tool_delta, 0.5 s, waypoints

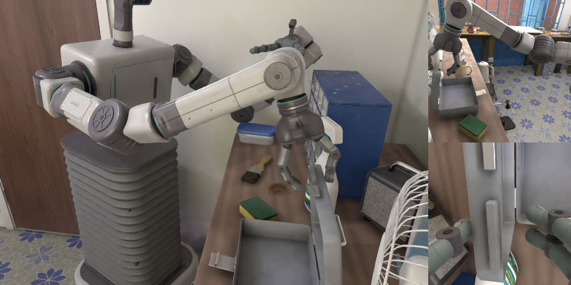R 203 353 587, 30 94 -17, -94 32 14, 48, tips 0 -33 146, 12 32 147, -12 32 147. L 190 168 1007, -48 7 -88, -88 -5 47, 126, tips 0 75 145, 12 -74 147, -12 -74 147. Camera 565, 0 42 91, 100 0 0

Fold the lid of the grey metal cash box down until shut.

R501578496508494505501t500500500i500501500m500501500 L500500501500500500500
